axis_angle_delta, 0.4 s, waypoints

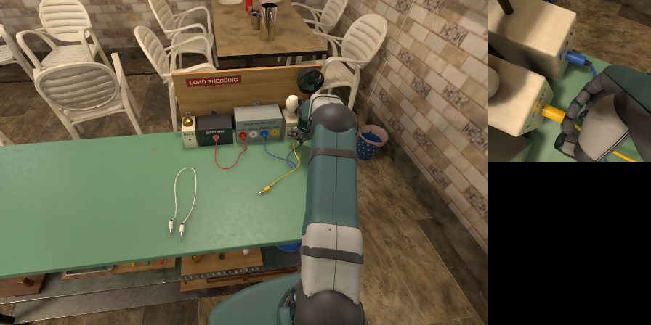R 722 -257 40, 50 44 -75, -15 -81 -57, 0, tips 17 36 106, 19 55 108, 7 44 75. Base. Head -15 49. Camera 15 153 769, 64 -17 -75, -26 -97 0

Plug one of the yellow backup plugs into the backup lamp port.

position: 1.4 -0.1 0.0; rotation: -0.59 -0.80 -0.09 0.1; gripper: 0.0; thumb: 0.3 1.8 -1.0; index: 0.4 -1.8 -1.2; middle: 0.0 0.0 -0.3
base: 0.0 0.0 0.0
